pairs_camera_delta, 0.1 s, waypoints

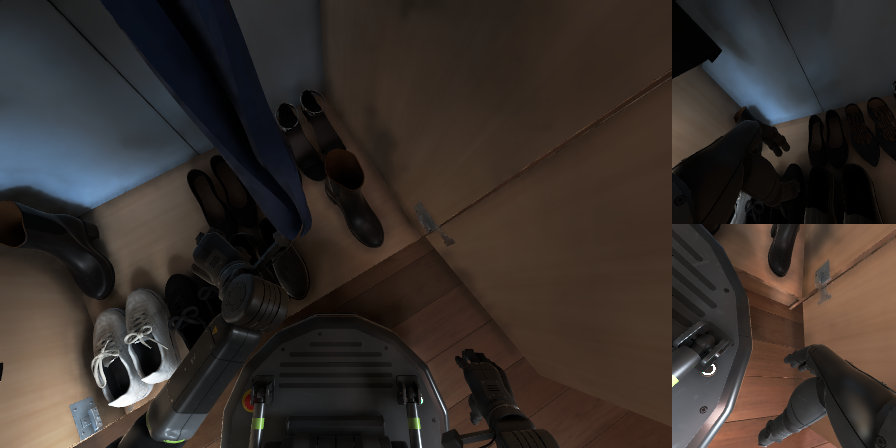R 288 357 635, 13 55 83, -1 -83 55, 96, tips 15 -12 123, 21 104 125, 4 106 125, -13 106 122, -28 102 104. L -215 48 598, -12 3 99, 83 55 8, 43, tips 15 -18 125, 23 -76 125, 6 -76 125, -10 -40 66, -21 -39 60. Base. Head 0 46. Camera 873, 0 -24 -97

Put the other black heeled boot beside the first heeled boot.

R: position x=+0 y=+0 z=+0 rotation rx=+0.1 ry=-0.1 rz=+0.0 thumb thumb_x=+0 thumb_y=+0 thumb_z=+0 index index_x=+0 index_y=+1 index_z=+0 ring ring_x=+0 ring_y=+0 ring_z=+0 little little_x=+0 little_y=+2 little_z=-1 | L: position x=+0 y=+0 z=-1 rotation rx=-0.6 ry=+0.1 rz=+0.6 grip=+1 thumb thumb_x=+0 thumb_y=+0 thumb_z=+0 index index_x=+0 index_y=+0 index_z=+0 middle middle_x=+0 middle_y=+0 middle_z=+1 ring ring_x=+0 ring_y=+0 ring_z=+0 little little_x=+0 little_y=+0 little_z=-1 | base forward=+16 left=-24 turn_left=-9.4 | head pan=+0.0 tilt=-0.6
